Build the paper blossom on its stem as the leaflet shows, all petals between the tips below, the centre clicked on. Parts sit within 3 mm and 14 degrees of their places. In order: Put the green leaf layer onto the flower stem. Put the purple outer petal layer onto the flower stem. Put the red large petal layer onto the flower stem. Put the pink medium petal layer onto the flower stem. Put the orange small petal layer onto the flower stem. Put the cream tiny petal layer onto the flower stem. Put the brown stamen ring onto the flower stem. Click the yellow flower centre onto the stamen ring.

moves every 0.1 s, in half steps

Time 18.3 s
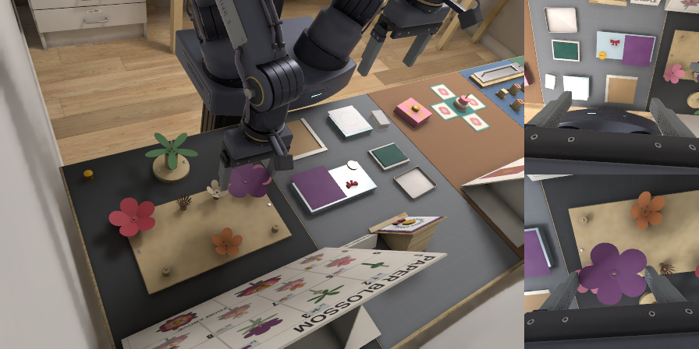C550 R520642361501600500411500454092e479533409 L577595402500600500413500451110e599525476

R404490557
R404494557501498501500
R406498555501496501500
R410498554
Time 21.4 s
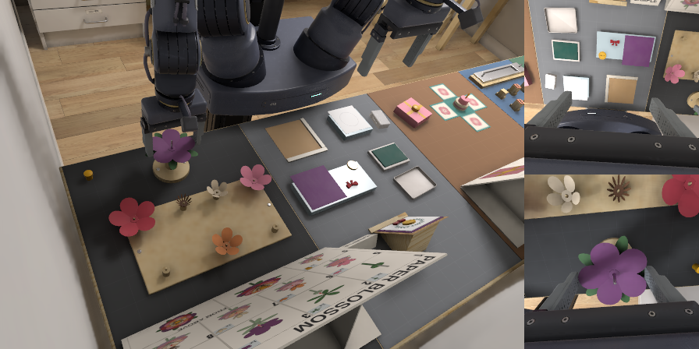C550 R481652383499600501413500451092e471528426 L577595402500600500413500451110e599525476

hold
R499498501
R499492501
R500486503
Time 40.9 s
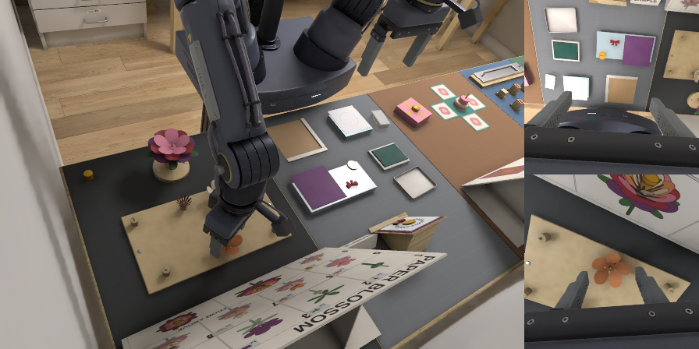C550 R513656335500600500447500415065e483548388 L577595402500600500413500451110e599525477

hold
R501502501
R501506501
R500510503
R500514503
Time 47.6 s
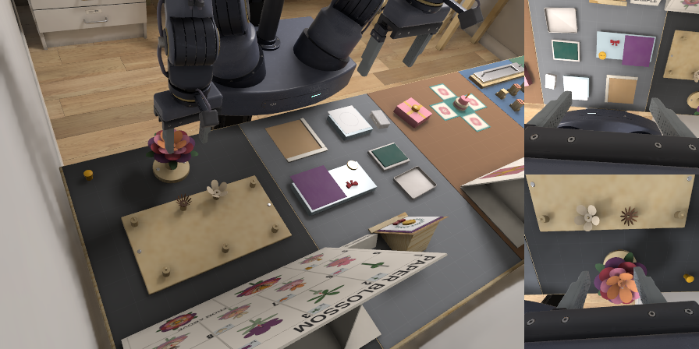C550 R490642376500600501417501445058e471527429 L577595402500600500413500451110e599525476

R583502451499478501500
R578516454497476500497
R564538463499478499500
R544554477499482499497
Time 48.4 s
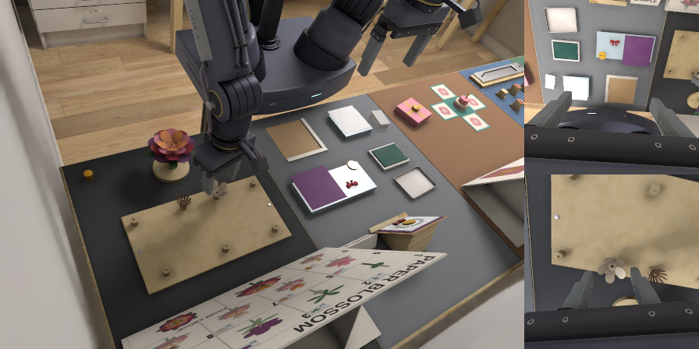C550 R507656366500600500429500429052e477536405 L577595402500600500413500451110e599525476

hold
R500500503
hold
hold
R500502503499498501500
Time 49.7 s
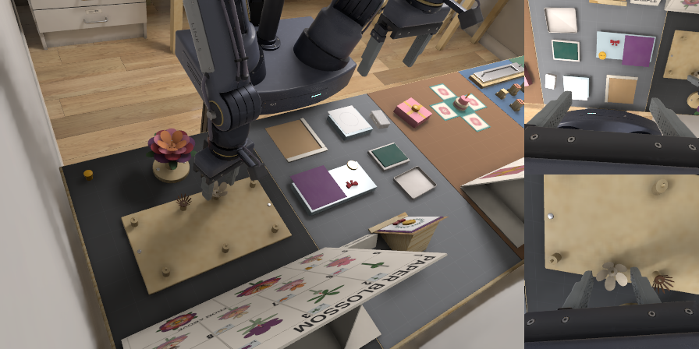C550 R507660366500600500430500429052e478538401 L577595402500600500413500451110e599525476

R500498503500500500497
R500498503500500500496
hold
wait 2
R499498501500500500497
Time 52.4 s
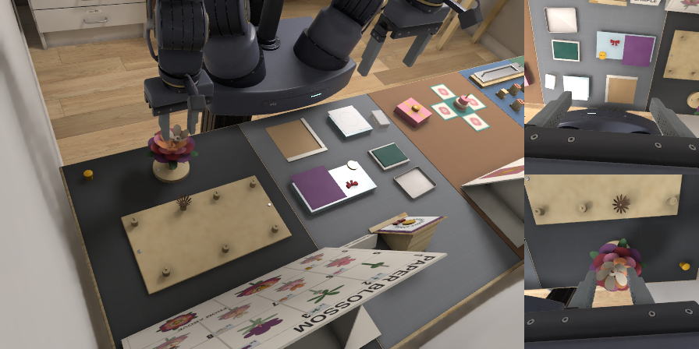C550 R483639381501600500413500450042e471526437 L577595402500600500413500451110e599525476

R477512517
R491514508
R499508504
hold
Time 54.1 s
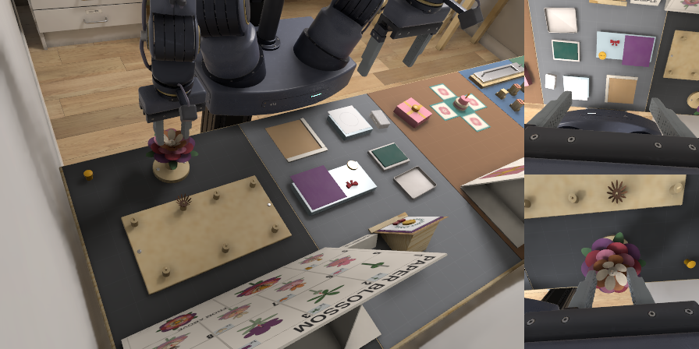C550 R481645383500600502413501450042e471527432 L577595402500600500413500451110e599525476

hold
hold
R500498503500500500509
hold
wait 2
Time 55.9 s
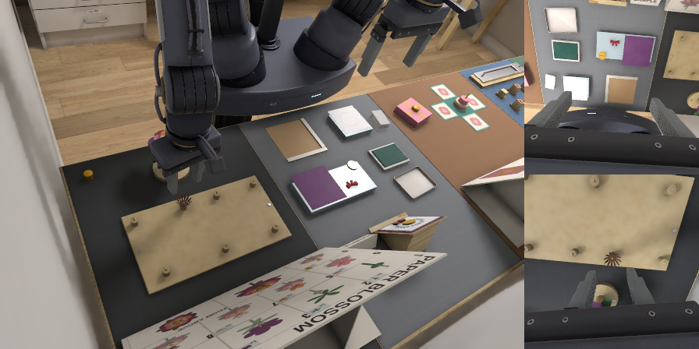C550 R490648358500600500423500436042e473535409 L577595402500600500413500451110e599525476

R501540499497496500500
R500528503499498501500
R500516503500500500497
hold
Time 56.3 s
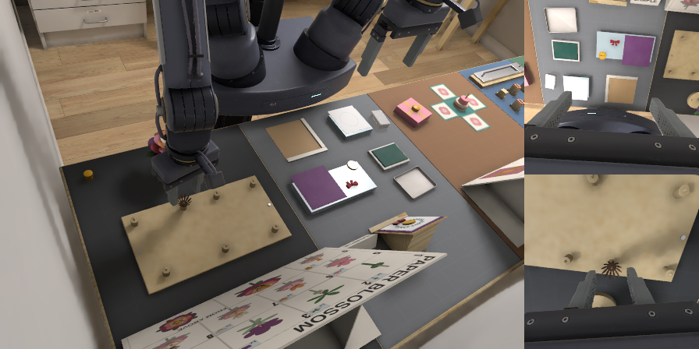C550 R490657357500600500425500433042e474537404 L577595402500600500413500451110e599525476

hold
hold
hold
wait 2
R501502501
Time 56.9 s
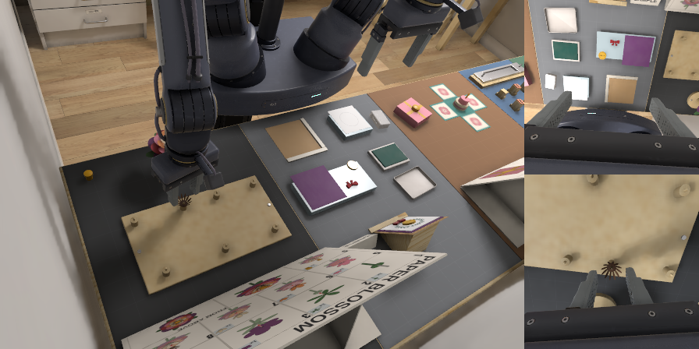C550 R490657357500600500425500434039e474537403 L577595402500600500413500451110e599525476

R501506501
R501512501
R500516503
R500514503
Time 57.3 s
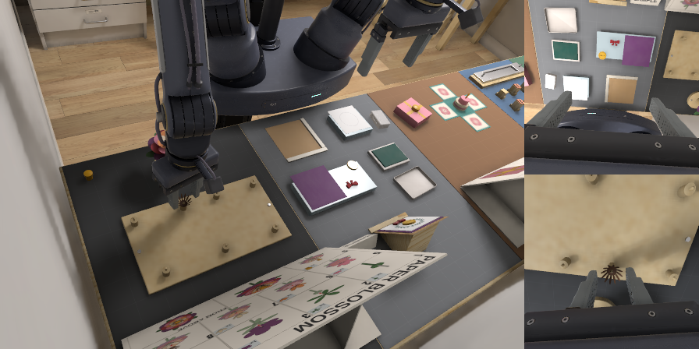C550 R491659356500600500425500434039e474539401 L577595402500600500413500451110e599525476

R500508503
hold
R500500503
R499498501499500501497
hold
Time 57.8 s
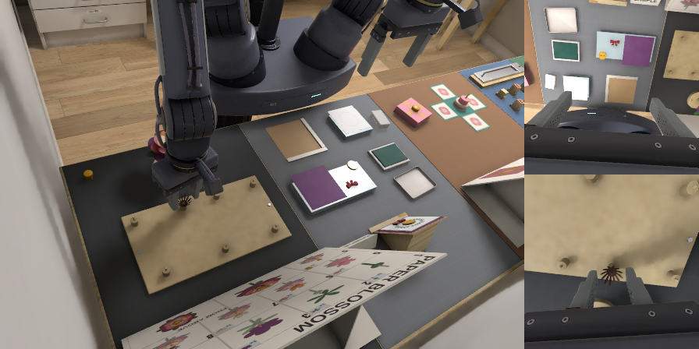C550 R490661357500600500425500434039e474539401 L577595402500600500413500451110e599525476

R501498501
hold
R501498501500500500497
R500498503
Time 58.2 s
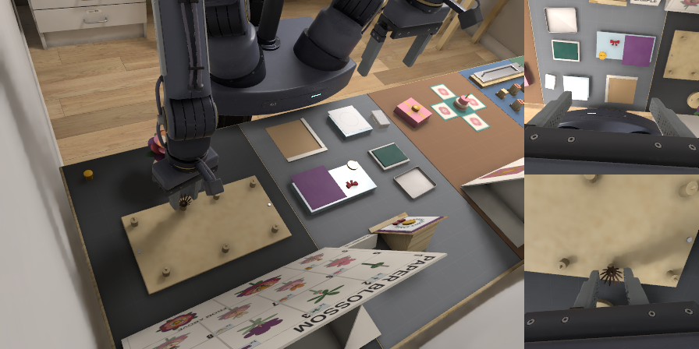C550 R490661356499600500425499434033e474539401 L577595402500600500413500451110e599525476

R500498503500500500497
hold
R500498503500500500497
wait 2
R501492501
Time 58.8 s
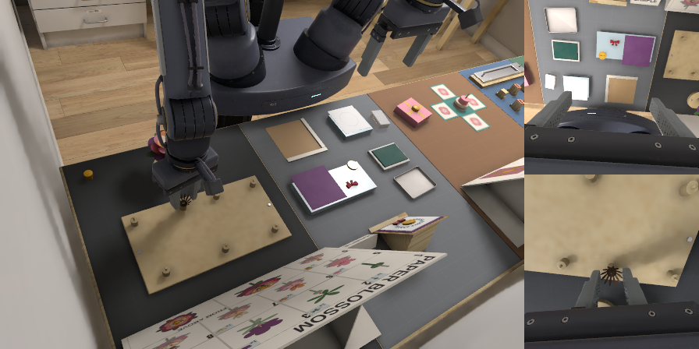C550 R490661357499600500425500434030e474539401 L577595402500600500413500451110e599525476

R501484501
R501468501500502500500
R500454503500506500500
R499440504499512499500
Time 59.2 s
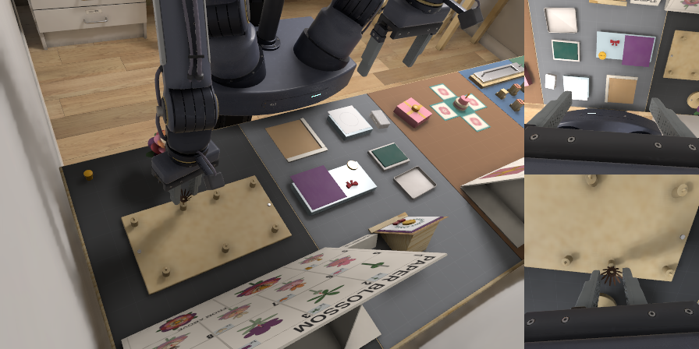C550 R490656356500600500425500434030e474537405 L577595402500600500413500451110e599525476

R499430510499518499500
R493424523500526500500
R487426539500532500500
R477454562500534500500
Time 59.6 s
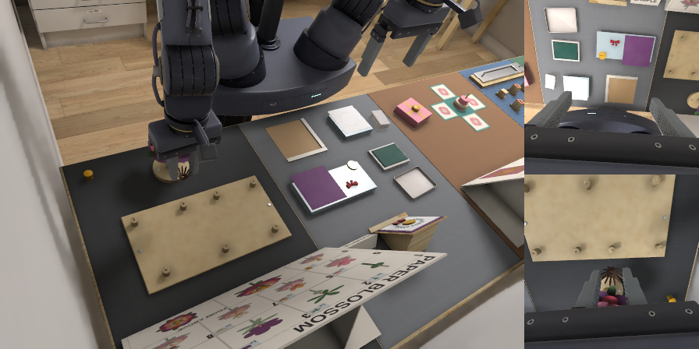C550 R489640361500600499414500449030e472530418 L577595402500600500413500451110e599525476

R472482577500534500500
R471498581500530500500
R473500575500526500500
R478502561501518499500
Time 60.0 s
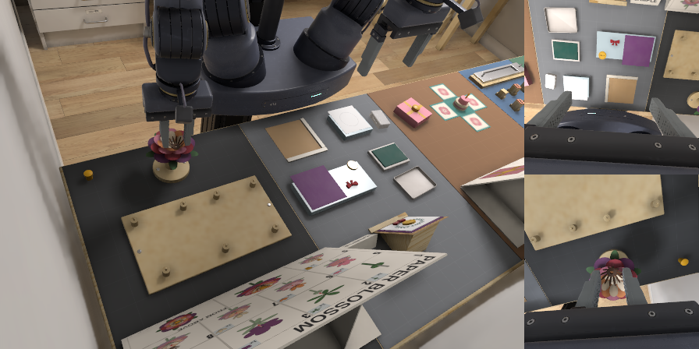C550 R483638376500600499405500469030e471527433 L577595402500600500413500451110e599525476

R483506546503512500500
R490512529501506501500
R495514514
hold
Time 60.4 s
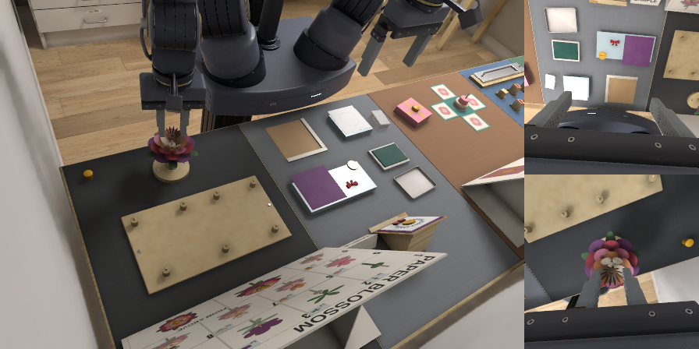C550 R480641383500600500403500475030e470526437 L577595402500600500413500451110e599525476

R500502503500500500500
hold
hold
R500502500
R500506500501500499500
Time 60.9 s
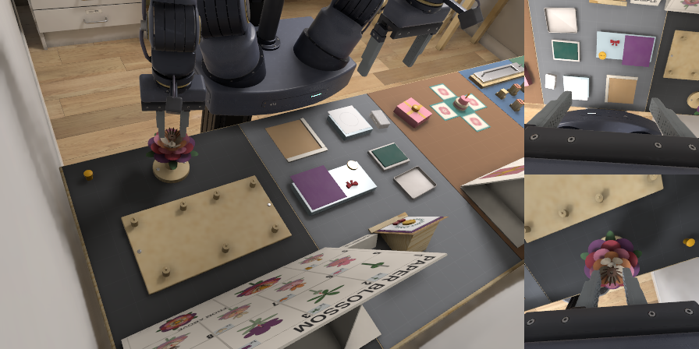C550 R480641383500600500403500475030e470526436 L577595402500600500413500451110e599525476

R499508501
R500506503
R502506504
R500506503
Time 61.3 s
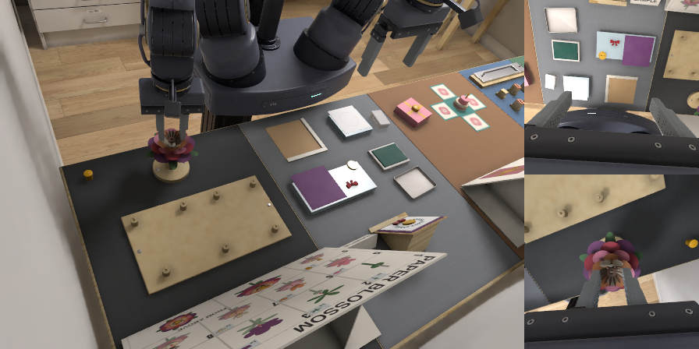C550 R480643382501600501403501475030e471526434 L577595402500600500413500451110e599525476

R500506503
R500506503
hold
hold
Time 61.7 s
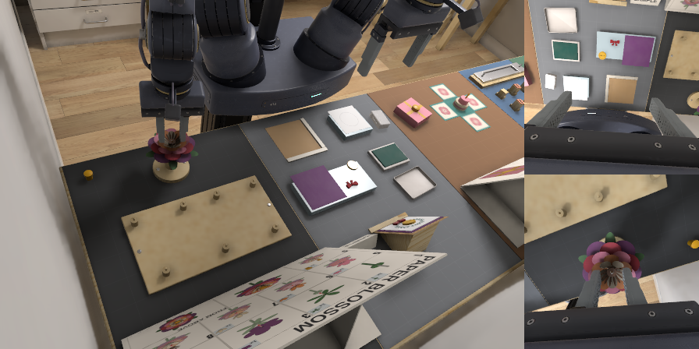C550 R480644383501600501403501475030e471527433 L577595402500600500413500451110e599525476

hold
R501498501500500500510
hold
hold
hold
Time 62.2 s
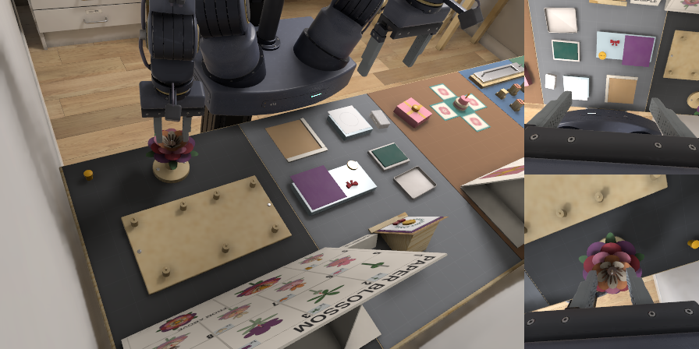C550 R481644382501600501403501475040e471527433 L577595402500600500413500451110e599525476

R499494501
R497486503
R487482499497506500497
R470482492496518502500
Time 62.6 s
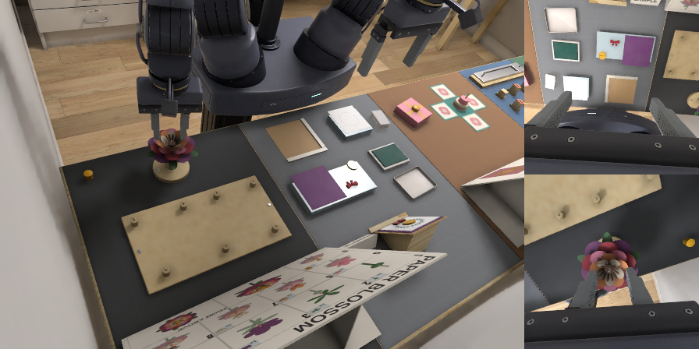C550 R479642382501600500403500477040e471526435 L577595402500600500413500451110e599525476

R454488489496530502500
R448494486495536503500
R447498485495536503497
R451500486495536503500
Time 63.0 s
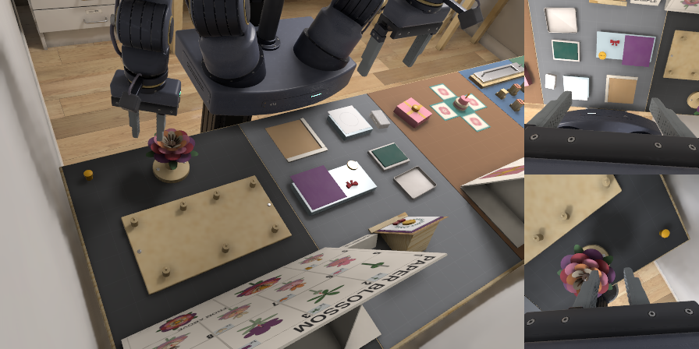C550 R469641379499600497400499500034e471526436 L577595402500600500413500451110e599525476

R454502486495538503500
R458502487492538503500
R457504488492538503500
R458506490493538505500
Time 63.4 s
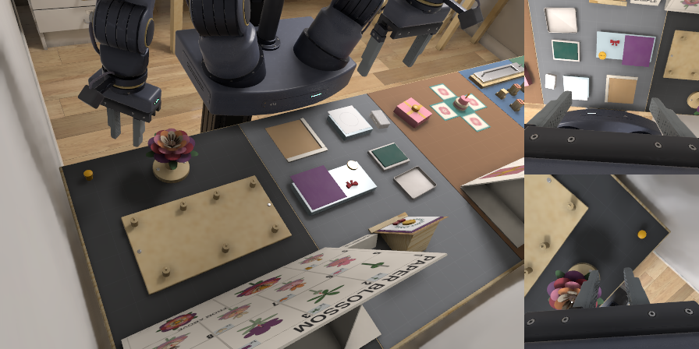C550 R459642375495600492405497531034e471527433 L577595402500600500413500451110e599525476

R458508490495538503500
R460510488495536503500
R461514490495538503500
R463518491495538503500
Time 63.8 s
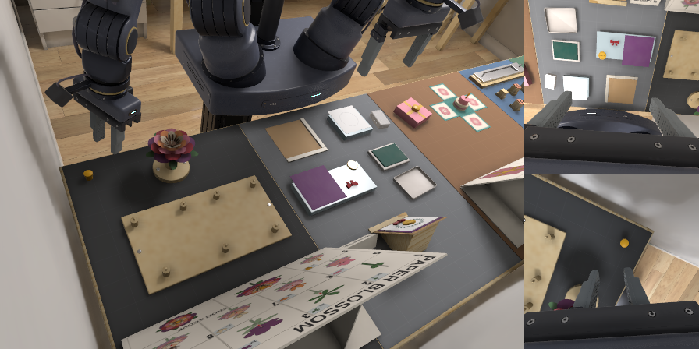C550 R450645372490599491417497556034e470528429 L577595402500600500413500451110e599525476

R464522492492536503500
R465526491492536503500
R467532492495538503500
R470538492495538503500
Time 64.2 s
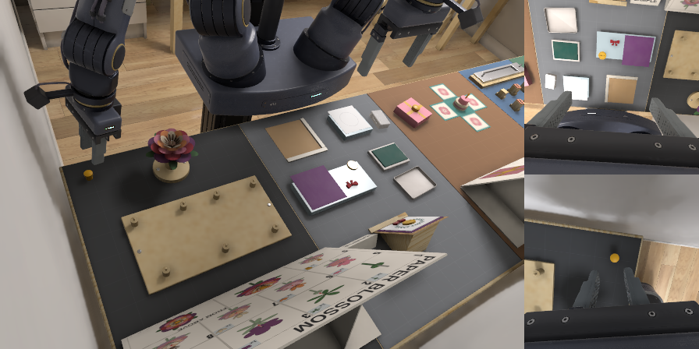C550 R443652370486598490435498576034e469530421 L577595402500600500413500451110e599525476

R476544494495534503500
R483550495495532503500e491526450
R489542498495522503500
R493532499
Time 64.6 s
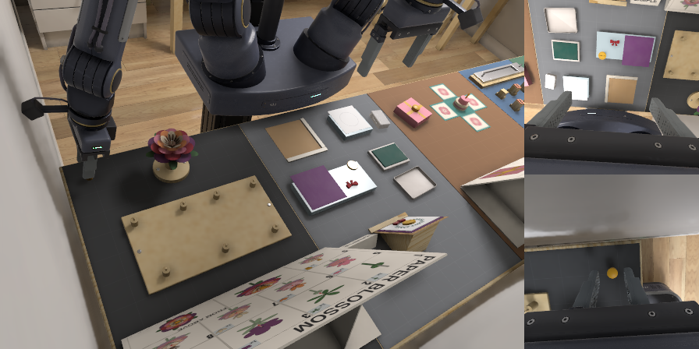C550 R440660369482598490450500587034e468535411 L577595402500600500413500451110e599526476

R499516501
R500506503500500500500
hold
hold
R501500501
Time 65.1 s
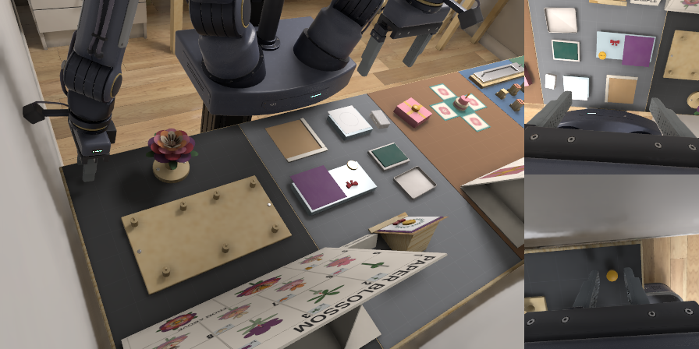C550 R439663369482598490451500587034e467537409 L577595402500600500413500451110e599525476

R500502503
R500508503
R500510503
R500510503
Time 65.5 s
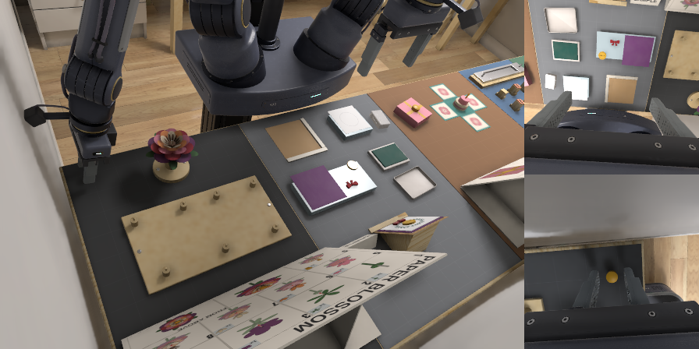C550 R439665369482598490451500587034e467538407 L577595402500600500413500451110e599525476

hold
R500502503
hold
R501498501500500500466
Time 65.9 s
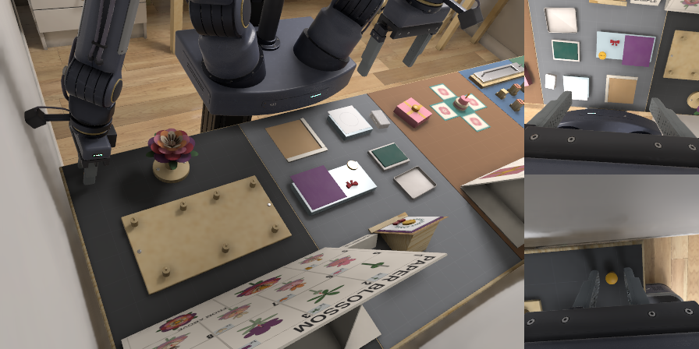C550 R439666369482598490451500587034e467538406 L577595402500600500413500451110e599525476

hold
hold
hold
hold
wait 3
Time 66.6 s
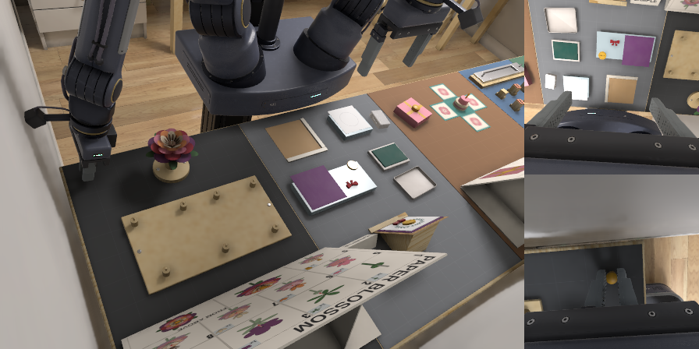C550 R439666369482598490451500587015e467538406 L577595402500600500413500451110e599525476

R500490503
R502478504
R506460505
R513444506
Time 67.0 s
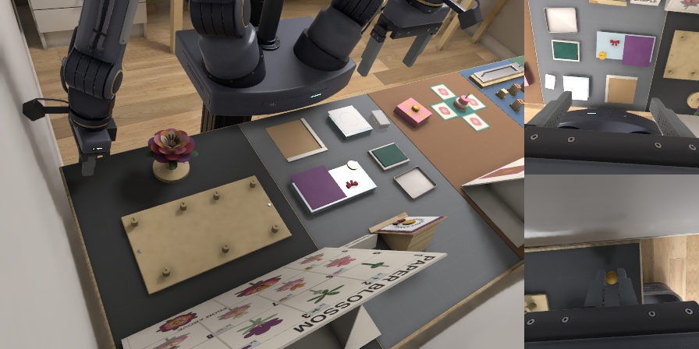C550 R440660369482598490451500587015e468536410 L577595402500600500413500451110e599525476

R523428510
R536418513500496500500
R555420519500482500500
R571430523500470500500
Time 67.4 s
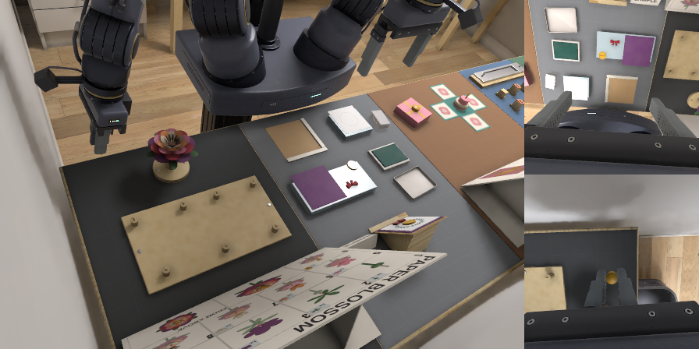C550 R449644372483598488444500583015e471528427 L577595402500600500413500451110e599525476

R579448522500462500500
R582466522500462500500
R586482523501460499500
R585492522501462499500
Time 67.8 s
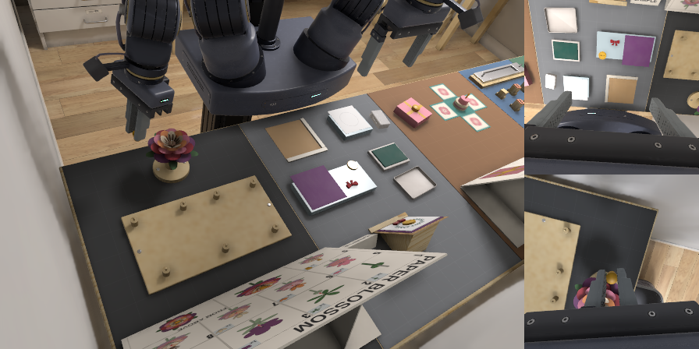C550 R466638376486598484423500564015e470526441 L577595402500600500413500451110e599526476

R575498521500470500500
R565500517500478500500
R545504513499484499500
R525504508
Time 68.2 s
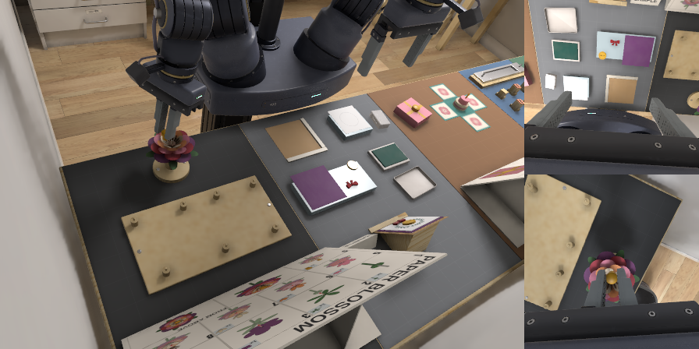C550 R478639379489598482414500552015e469526444 L577595402500600500413500451110e599526476

R512502505501496499500
hold
R501500501500500500500
hold
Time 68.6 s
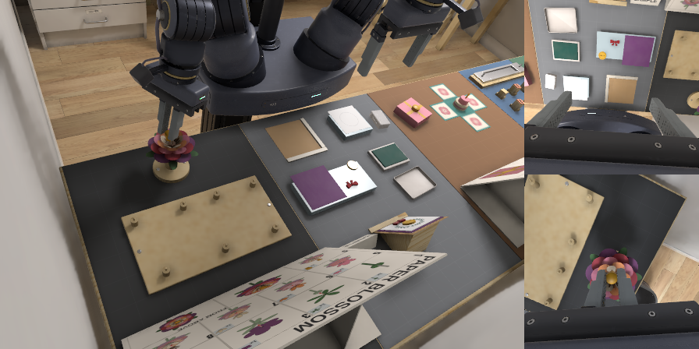C550 R479639379489598482414500551015e469526443 L577595402500600500413500451110e599526476

hold
R502498504
R502500507
R505504512
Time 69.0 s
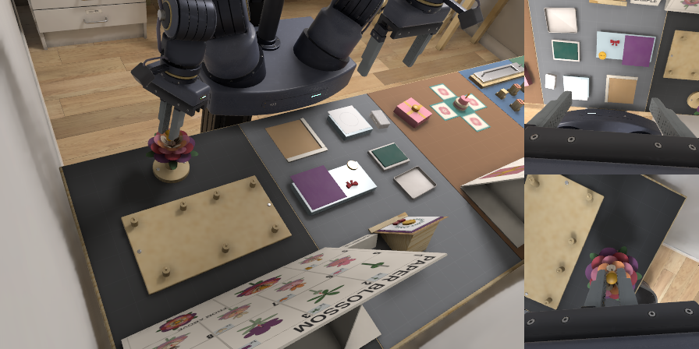C550 R479639380489598482414500551015e469526443 L577595402500600500413500451110e599526476

R507506514
R506506511
R502506507
R502506504
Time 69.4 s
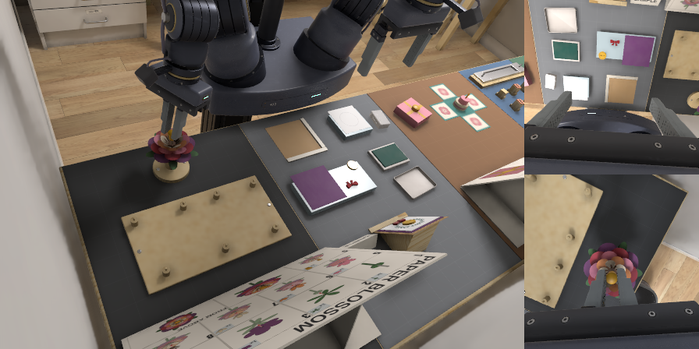C550 R480641382489598482414500551015e469526443 L577595402500600500413500451110e599526476

R500504503
R500504503
R500504503
R500504503
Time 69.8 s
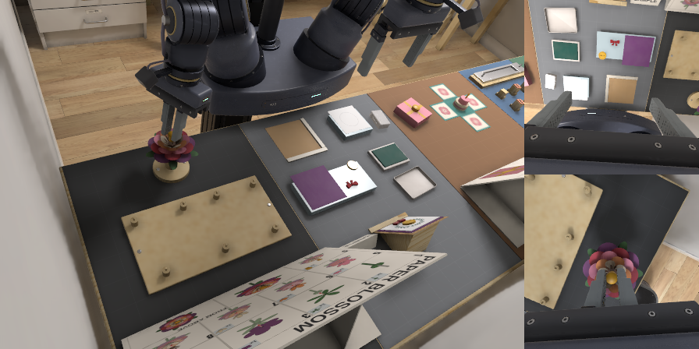C550 R480642382489598482414500551015e469526442 L577595402500600500413500451110e599526476

R500504503
hold
R500502503
hold
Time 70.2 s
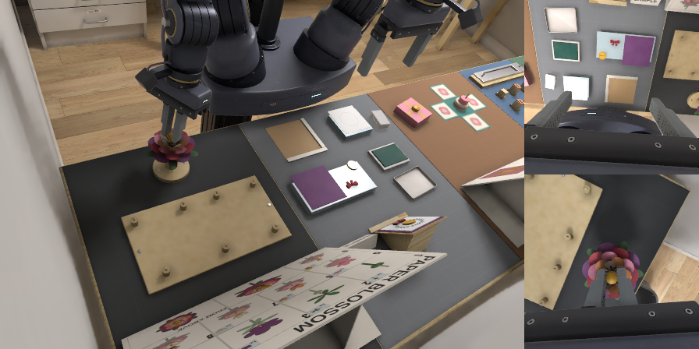C550 R480643382489598482414500551015e469526441 L577595402500600500413500451110e599526476

hold
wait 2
R501502501
R501506501
R500508503
